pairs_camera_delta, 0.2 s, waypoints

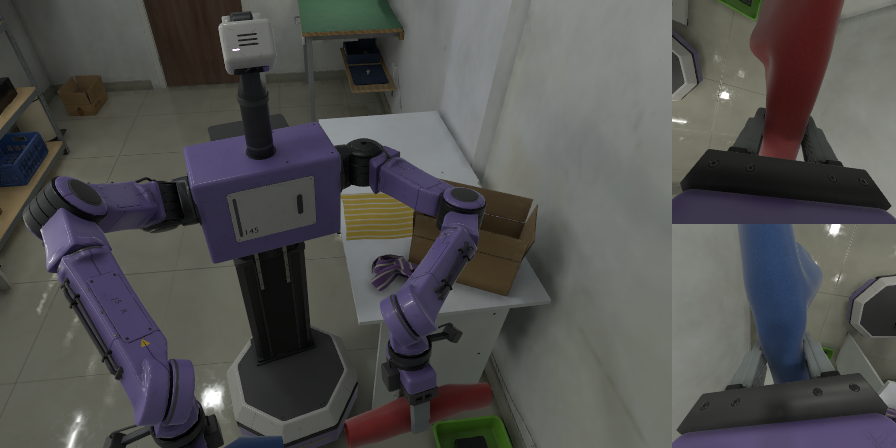R -200 390 675, 10 85 52, -40 -45 80, 50. L 132 326 770, 10 90 43, 29 39 -87, 50. Base. Camera 1102, -1 -73 -68

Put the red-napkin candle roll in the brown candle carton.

R: position x=+0 y=-1 z=+0 grip=-10 | L: position x=+0 y=-1 z=+0 rotation rx=-0.1 ry=+0.0 rz=+0.0 grip=-10 | base forward=+0 left=+0 turn_left=+1.2
